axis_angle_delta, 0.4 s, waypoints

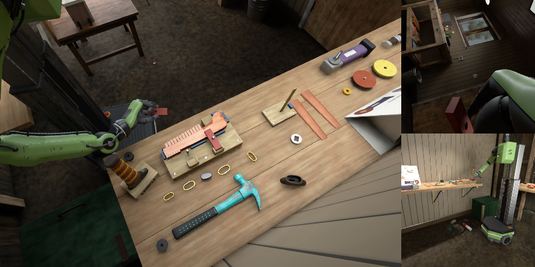R 355 -305 925, 77 17 -61, 18 86 48, 11, tips 15 28 124, 15 64 125, 7 45 63, -10 43 56. Base. Camera 435 -759 1623, 8 42 -90, 98 -21 -1

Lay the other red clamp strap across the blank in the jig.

position: 8.2 -3.7 1.8; rotation: -0.43 0.25 -0.87 22.1; gripper: 0.0; thumb: 0.1 1.5 -0.5; index: 0.2 -1.5 -0.5; middle: 0.0 0.0 0.0; ring: -0.1 -0.1 0.0
base: 0.0 0.0 0.0
